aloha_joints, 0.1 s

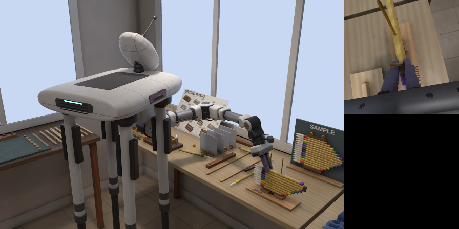R joints 28 93 84 98 94 67 -17, 323 -614 920, -17 -47 -87, -94 34 0, 13. Torso joints 573. Base. Camera -1072 -856 1665, 83 45 -33, 48 -88 -1
[0.483, 1.626, 1.467, 1.706, 1.649, 1.162, -0.298, 0.12, 0.573, 0.000, 0.000, 0.000]

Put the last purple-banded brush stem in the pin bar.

[0.482, 1.624, 1.466, 1.705, 1.645, 1.161, -0.286, 0.24, 0.573, 0.000, 0.000, 0.000]
